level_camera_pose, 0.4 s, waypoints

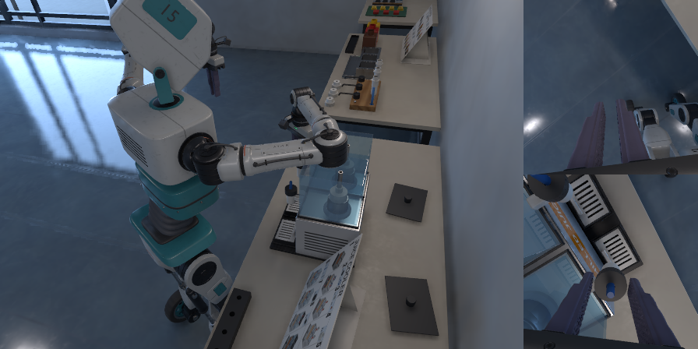R 92 830 1079, 0 100 0, -54 0 84, 47. L -241 709 1425, 0 100 -1, 65 0 -76, 16. Base. Camera 1809, -4 63 77, 100 6 0
R523708520500600500446500584047 L440677606500600499565500424016 B500500500

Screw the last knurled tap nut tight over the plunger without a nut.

R523708520500600500431500573036
